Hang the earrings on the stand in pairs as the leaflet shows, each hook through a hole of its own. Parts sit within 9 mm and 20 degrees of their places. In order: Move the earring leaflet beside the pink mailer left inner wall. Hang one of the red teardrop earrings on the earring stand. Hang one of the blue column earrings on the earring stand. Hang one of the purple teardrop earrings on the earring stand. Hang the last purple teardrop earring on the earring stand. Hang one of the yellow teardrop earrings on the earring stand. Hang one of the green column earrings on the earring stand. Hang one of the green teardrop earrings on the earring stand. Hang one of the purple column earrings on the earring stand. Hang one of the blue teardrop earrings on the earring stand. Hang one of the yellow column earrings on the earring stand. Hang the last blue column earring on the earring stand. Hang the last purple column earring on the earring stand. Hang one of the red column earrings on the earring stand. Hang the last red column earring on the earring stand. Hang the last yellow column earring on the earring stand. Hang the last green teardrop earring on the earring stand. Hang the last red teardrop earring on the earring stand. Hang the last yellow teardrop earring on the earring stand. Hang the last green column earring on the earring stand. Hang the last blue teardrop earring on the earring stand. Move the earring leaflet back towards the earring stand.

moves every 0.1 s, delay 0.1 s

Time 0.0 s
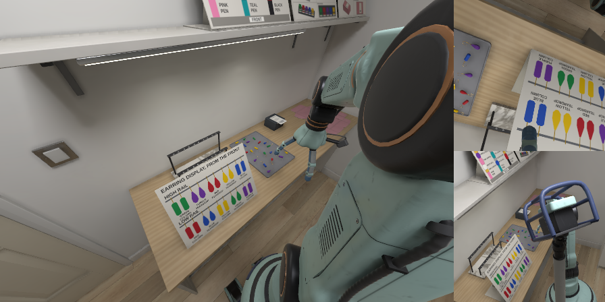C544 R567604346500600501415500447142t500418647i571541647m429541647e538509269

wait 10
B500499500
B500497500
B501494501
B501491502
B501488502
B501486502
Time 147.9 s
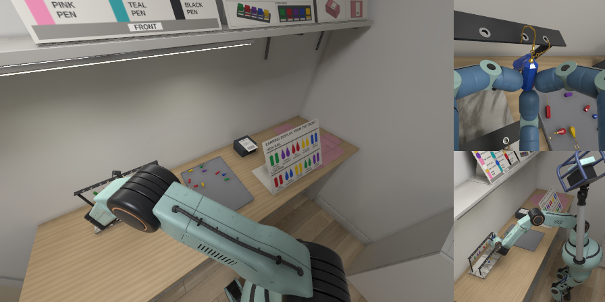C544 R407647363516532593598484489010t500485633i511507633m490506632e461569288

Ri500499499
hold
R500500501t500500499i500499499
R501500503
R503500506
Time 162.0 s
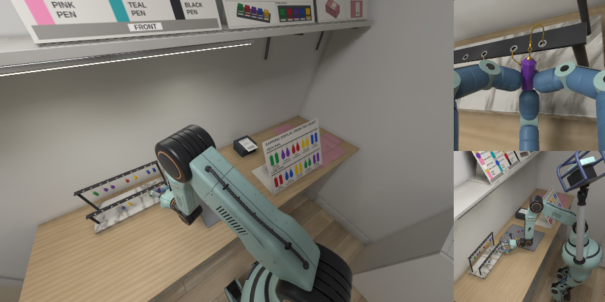C544 R416667349424533555555579528010t500485633i510507633m490506633e477560310

R497502501
hold
R500501500
hold
hold
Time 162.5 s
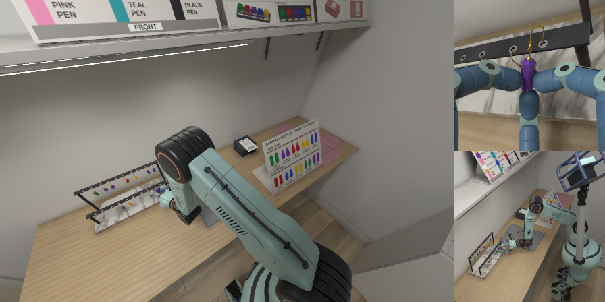C544 R415668350424533555555579528010t500485633i510507633m490506633e477561310

R500502499
R500504497
R501505496
R501505497
hold
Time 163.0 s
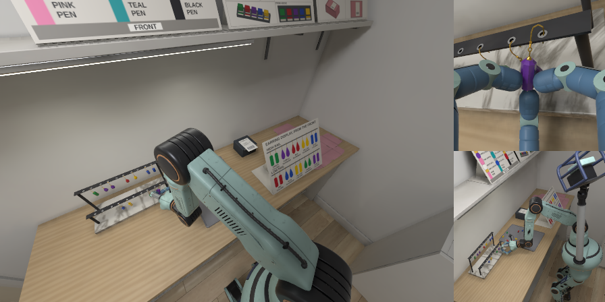C544 R415670349424534555555579528010t500485633i510507633m490506633e476562310

hold
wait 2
Rt500501500i499500500
Rt500498500i502501500m498501500
Rt500495500i504502500m496502500
Rt500493500i507504500m493504500
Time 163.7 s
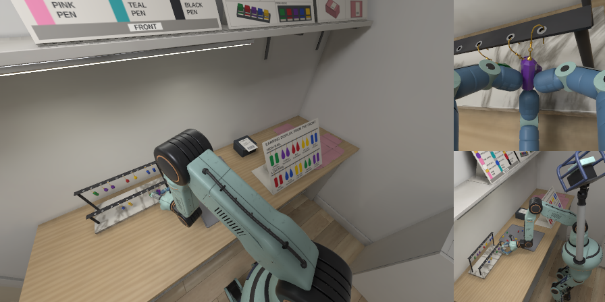C544 R415670348424533555555579528012t500484633i511507633m489506633e476563310

Rt500497500i506503500
hold
hold
R506497497499500498500
R517493492497500496500
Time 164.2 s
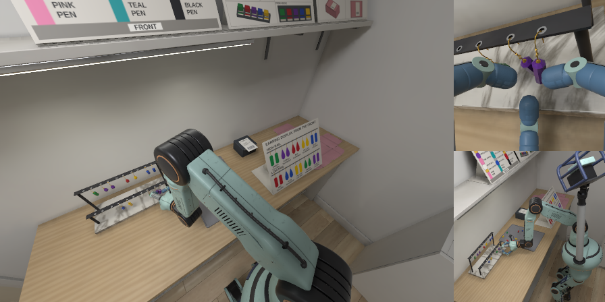C544 R415670348424534555555579528024t500480633i517510633m483510633e476563310

R527488495492502490500
R532486504485506483500
R531486512481508479500
R527488518479508479500
R522490521478508480500
